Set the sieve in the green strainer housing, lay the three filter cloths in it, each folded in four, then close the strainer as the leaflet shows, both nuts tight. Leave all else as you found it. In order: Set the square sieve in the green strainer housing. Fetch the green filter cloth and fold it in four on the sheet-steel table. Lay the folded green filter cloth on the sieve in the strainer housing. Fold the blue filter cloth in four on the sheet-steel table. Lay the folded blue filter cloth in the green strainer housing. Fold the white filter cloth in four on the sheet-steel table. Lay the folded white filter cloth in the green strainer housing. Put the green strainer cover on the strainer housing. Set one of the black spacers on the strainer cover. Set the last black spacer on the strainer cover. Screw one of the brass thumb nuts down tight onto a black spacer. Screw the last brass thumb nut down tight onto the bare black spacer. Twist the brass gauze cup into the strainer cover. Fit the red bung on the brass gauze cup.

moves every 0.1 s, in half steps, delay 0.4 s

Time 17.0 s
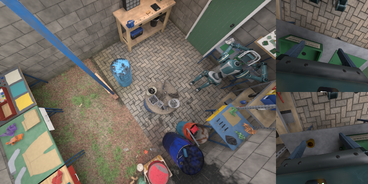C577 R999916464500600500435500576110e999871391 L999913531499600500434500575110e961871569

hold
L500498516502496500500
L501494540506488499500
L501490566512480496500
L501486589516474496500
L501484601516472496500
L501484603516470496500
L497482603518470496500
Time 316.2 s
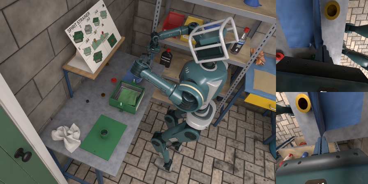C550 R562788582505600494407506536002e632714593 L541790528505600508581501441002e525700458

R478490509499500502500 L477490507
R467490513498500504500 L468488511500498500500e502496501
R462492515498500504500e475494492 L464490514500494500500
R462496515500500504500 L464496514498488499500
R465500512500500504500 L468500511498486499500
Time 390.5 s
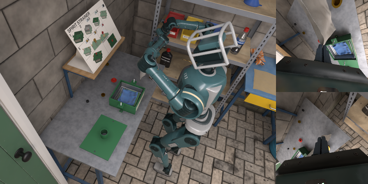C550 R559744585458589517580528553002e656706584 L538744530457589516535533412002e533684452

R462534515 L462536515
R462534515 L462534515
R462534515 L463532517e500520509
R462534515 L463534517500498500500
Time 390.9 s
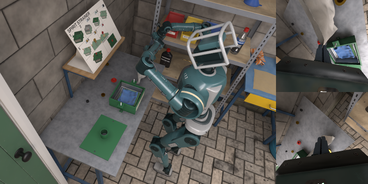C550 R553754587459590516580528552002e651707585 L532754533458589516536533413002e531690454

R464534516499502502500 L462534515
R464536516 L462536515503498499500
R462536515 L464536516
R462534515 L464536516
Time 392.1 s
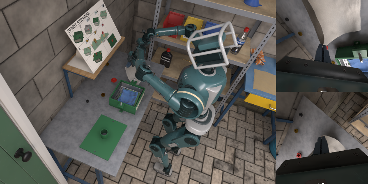C550 R527778597459590515581528551002e624712583 L506778543459590516540533414002e532711460

L491506505503500499500
hold
R500500500500502500500 L500500500
R500500500
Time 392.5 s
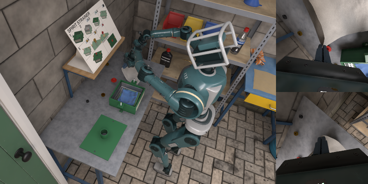C550 R521783600459590516581528551002e616715581 L499783545459590515541533415002e536717465

hold
hold
hold
hold
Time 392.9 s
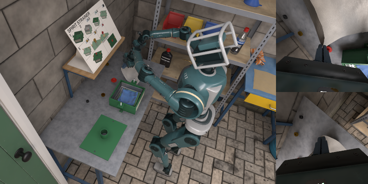C550 R520783600459590516582528550002e614716580 L499783546460590516541534415002e537718465

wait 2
R511490496 L510490494
R522480491 L522478491
R535468488499500497500 L533468487498500499500
R542462487 L540462482e484456483
R543458485 L543458481e485452481
R544458483499500497500 L543458481499500497500e488458483
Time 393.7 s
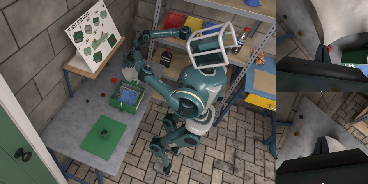C550 R521783600459590516582528550002e615715581 L500783545460590516541534415002e536717464

R544458483 L543458481
R543458485499500497500 L542458483499500497500
R541458484 L541456484
R539456483497500496500 L539456483499500497500
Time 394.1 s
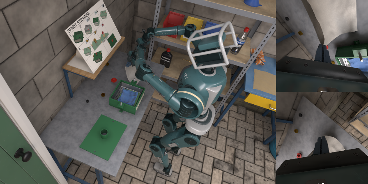C550 R529775597460590516582528550002e625711583 L508775542460590516541533415002e532708460

R541456484 L539456483
R541456484 L539456483499500497500
R541456484499500497500 L541456484496500498500
R541458484 L542458483e507468495
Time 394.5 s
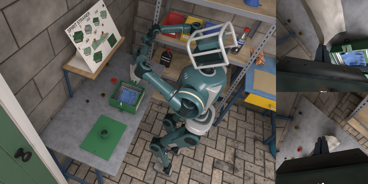C550 R539765593461591515582527550002e634708585 L517765538461591515542532415002e530701456

R542460483499500497500 L542460483499500497500e508464493
R545462482 L542462483
R542466483499500497500 L542466483
R537472487 L536470484498500499500
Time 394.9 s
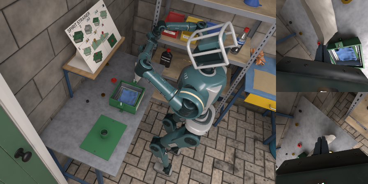C550 R548755590463592514583526550002e643706585 L526755535463592515542530415002e530694454

R529478490499500497500 L528478487
R520486492 L521486493499500497500
R509494495 L511492496
R503498499
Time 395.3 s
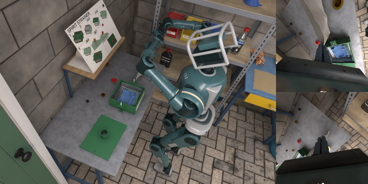C550 R557746586464592514583525550002e651705584 L536746531464592514542530415002e532687452

hold
hold
hold
hold
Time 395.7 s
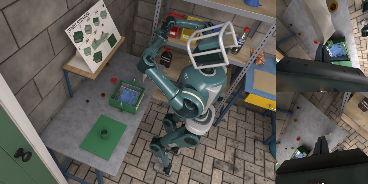C550 R562743584465593514583524550002e654705584 L541743529465593514543529414002e532685452

hold
hold
hold
hold
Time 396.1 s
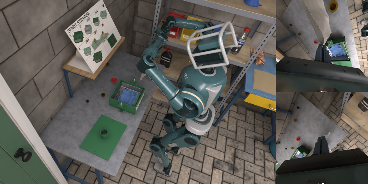C550 R562743584465593514583524550002e655705584 L541743529465593514543529414002e532685452

hold
hold
hold
hold
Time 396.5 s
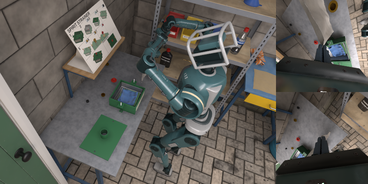C550 R562743584465593514583524550002e655705584 L541743529465593514543529414002e532685452

hold
hold
hold
hold
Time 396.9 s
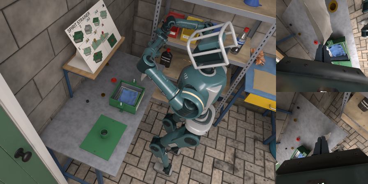C550 R562743584465593514583524550002e655705584 L541743529465593514543529414002e532685452

hold
hold
hold
hold
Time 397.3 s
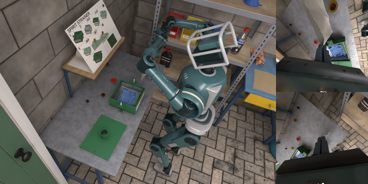C550 R562743584465593514583524550002e655705584 L541743529465593514543529414002e532685452

hold
hold
hold
hold
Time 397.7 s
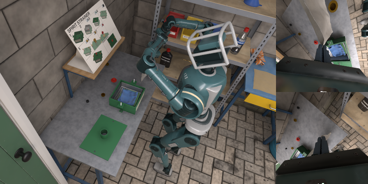C550 R562743584465593514583524550002e655705584 L541743529465593514543529414002e532685452

hold
hold
hold
hold
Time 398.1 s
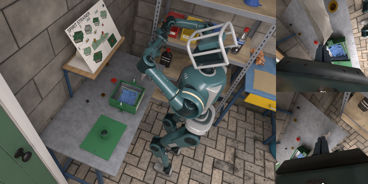C550 R562743584465593514583524550002e655705584 L541743529465593514543529414002e532685452

hold
R497504501 L497506501
R495510502 L495512502
R492516503 L494516504
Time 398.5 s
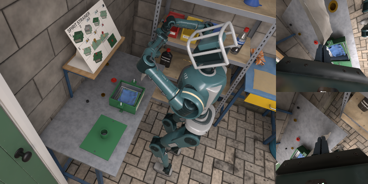C550 R562743584465593514583524550002e655705584 L541743529465593514543529414002e532685452

R491520505e496496500 L491518505
R488520506 L488518506
R487516505 L486518506
R484516506 L484516506
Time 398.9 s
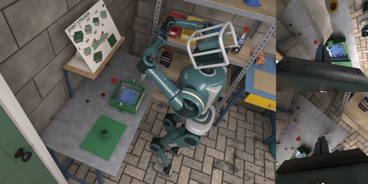C550 R561744584465593514583524550002e654705584 L540745529465593514543529414002e532686452

R483514507 L484514506
R484514506 L484512506
R487512505 L486512506
R488508506 L488508506
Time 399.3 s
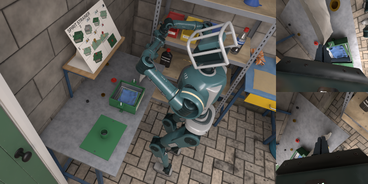C550 R559748585465593514583524550002e652705584 L538748530465593514543529414002e531688453

R492506503 L492506503
hold
hold
hold
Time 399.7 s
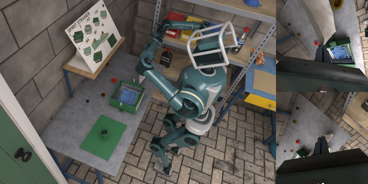C550 R555751587465593514583524550002e649705585 L534751532465593514543529414002e531691453

R499500502
hold
R500500500
hold
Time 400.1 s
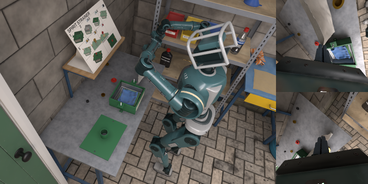C550 R554752587465593514583524550002e648705585 L533752532465593514543529414002e530691453

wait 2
R503492499 L502492501
R504484497 L504484500
R505476498 L505476498
R508470497 L506472496
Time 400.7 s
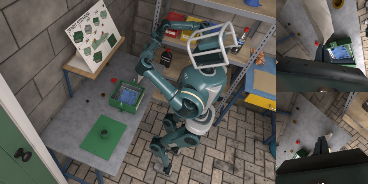C550 R554752587465593514583524550002e648705585 L533752532465593514543529414002e530691453

R509468495 L509470495e508478497
R509470495 L511470496
R513474495 L513472495
R518474495 L517474493
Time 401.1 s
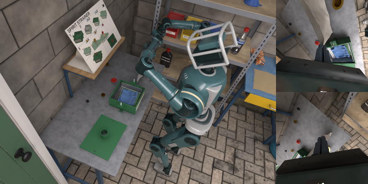C550 R555748587465593514583524550002e649704585 L534748532465593514543529414002e531690453

R519478494 L517478493
R518482491 L517482493
R514488494 L514488494
R511492496 L511490496
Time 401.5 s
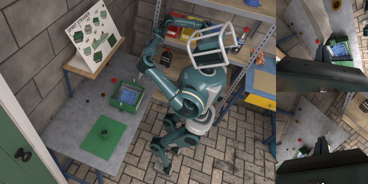C550 R558741586465593514583524550002e650703584 L537742531465593514543529414002e532686452

hold
R500498500
hold
hold
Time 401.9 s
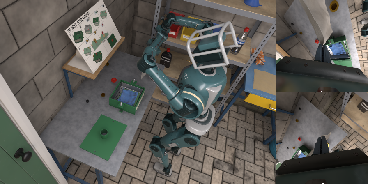C550 R562738584465593514583524550002e653703584 L540738529465593514543529414002e533683451

hold
hold
hold
hold
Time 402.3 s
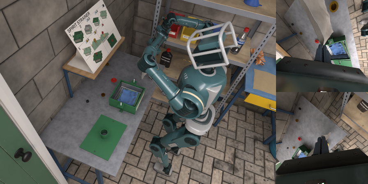C550 R562737584465593514583524550002e654703584 L541737529465593514543529414002e533683451

hold
hold
hold
hold
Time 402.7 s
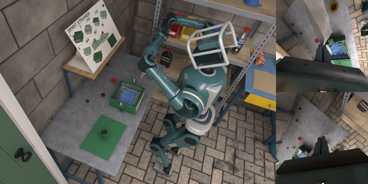C550 R562737584465593514583524550002e654703584 L541737529465593514543529414002e533683451

hold
hold
hold
hold
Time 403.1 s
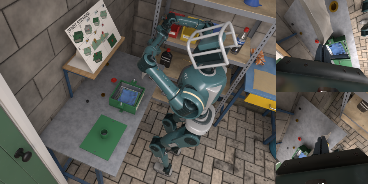C550 R562737584465593514583524550002e654703584 L541737529465593514543529414002e533683451

hold
hold
hold
hold
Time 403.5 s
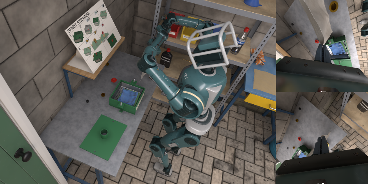C550 R562737584465593514583524550002e654703584 L541737529465593514543529414002e533683451

hold
hold
hold
hold
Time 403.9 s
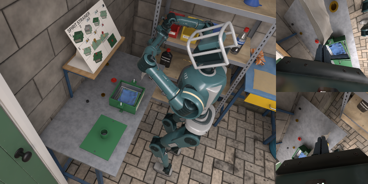C550 R562737584465593514583524550002e654703584 L541737529465593514543529414002e533683451

R495508502499500502500 L495514502501500503500
R484518506501500503500 L484528506502500505500
R461522517501500503500e472490502 L461534517503500508500
R434522526501500503500 L438534528504500506500
R421526530503500504500 L423536531502500505500
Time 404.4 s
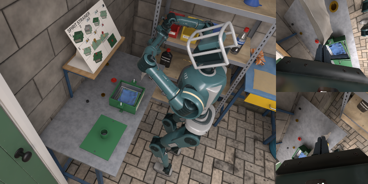C550 R562737584465593514583524550002e654703584 L541737529465593514543529414002e533683451

R418536531503500504500 L417538533502500505500e497530512
R423546531502502505500 L422544533504500506500
R425554530 L427554531504500506500
R429564528502500505500 L432564529504500506500
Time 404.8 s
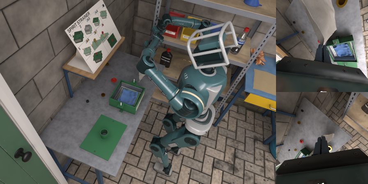C550 R551742588463592514583526550002e647702584 L530745533461591515541532415002e532687453

R435570524 L436570527503500508500
R445572522503500504500 L444572524503500508500
R450570520502500505500 L452570521504500506500e512546521
R461562517 L463562517504500506500
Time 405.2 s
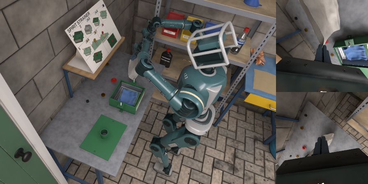C550 R534753595461591515582527550002e632703584 L513756540457589517540535416002e531696456

R470552512501500503500 L472550513504500506500
R479536507503500504500 L480534508504500506500
R487522505503500504500e487504496 L488522506504500506500
R494510504 L496510505
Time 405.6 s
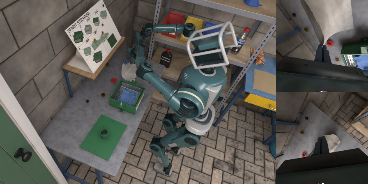C550 R523767599458590516581529551002e620710582 L502770544453586518538538416002e533707461

hold
hold
hold
hold
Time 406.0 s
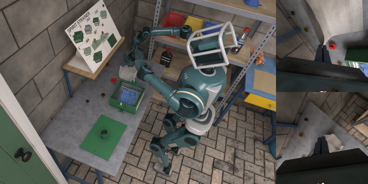C550 R518776601456588517580530551002e615713580 L497779546448583520536542417002e535714463

hold
R505492494500502500500 L500494496
R510482489498502499500 L503490490500502500500
R515474483498504499500 L504484487497504501500
R518468477496504498500 L505480485
R519466478496504498500 L508480484496504498500
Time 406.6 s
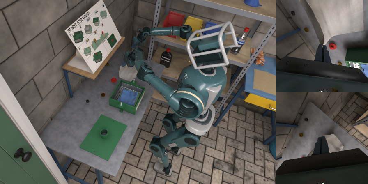C550 R518776601456588517581530551002e614713580 L497779546448583520536542417002e535714463

R518466477 L508480484
R518468477498504499500 L506480483496504498500
R519468478496504498500 L506480483
R519466478496504498500 L507480486498502499500
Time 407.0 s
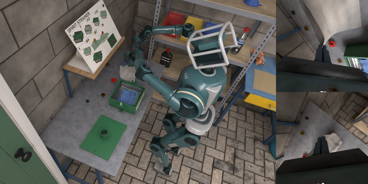C550 R521771598457589517582530549002e618710581 L498776544448583520535542416002e532710460

R518466477496504498500 L507480486496504498500
R518468476496504498500 L507480486496504498500
R518466477 L507482486496504498500
R518466477498504499500 L507480486e495476487
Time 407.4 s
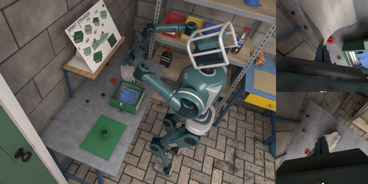C550 R526762592458589516584531546002e622707582 L499771540450584519533539414002e529706456

R518468476496504498500 L507478486498502499500
R518468476497504496500 L507480486496504498500
R518468477496504498500 L507480486496504498500
R515470478 L507482486
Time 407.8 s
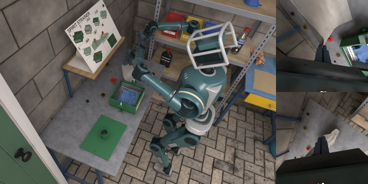C550 R530755587459590516585531543002e626704583 L501766536452585519530537412002e527703453

R513472482498502499500 L505484489498502499500
R510480485499504497500 L504488491
R508486488 L503492493498502499500
L502496496
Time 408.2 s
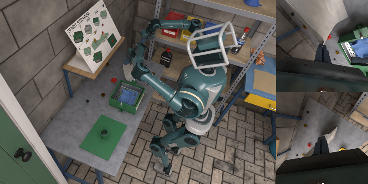C550 R534748582461591515587531539002e629701583 L503762533453586518529535411002e526698450

hold
hold
hold
hold
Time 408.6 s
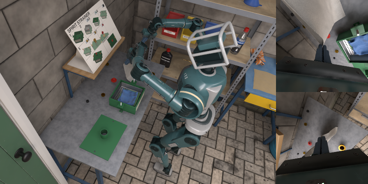C550 R536744579462591515588530538002e630699583 L504759532454587518528534410002e525696448

hold
hold
hold
hold
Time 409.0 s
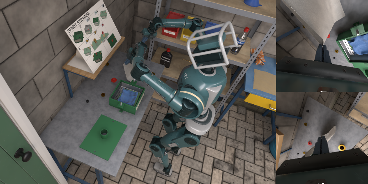C550 R536743579462591515588530538002e630699583 L504759531454587518528534410002e525696448

hold
hold
hold
hold
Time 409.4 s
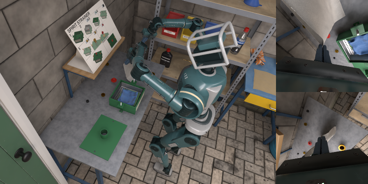C550 R536743579462591515588530538002e630699583 L504759531454587518528534410002e525696448

hold
hold
hold
hold
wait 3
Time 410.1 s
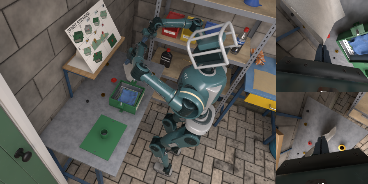C550 R536743579462591515588530538002e630699583 L504759531454587518528534410002e525696448

hold
R495502496499502502500 L494506499499502502500
R490504493497504501500 L487514498500502504500
R486506489497504501500 L483520498500502504500
R484508488497506501500 L479526498499504506500
R484510488497506501500e480494495 L477528498499504506500
R482510487497506501500e478492494 L479526498501504507500
